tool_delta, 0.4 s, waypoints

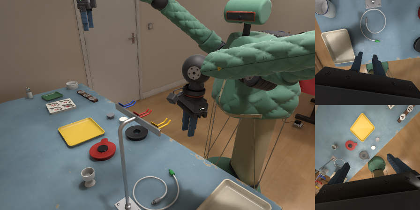R -314 89 976, 0 100 0, -12 0 99, 110. L 101 381 567, -7 100 -3, -37 1 93, 29. Camera 643, 0 45 89, 100 1 0

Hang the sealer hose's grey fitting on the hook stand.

R500500500500500500500 L512502627501505484500
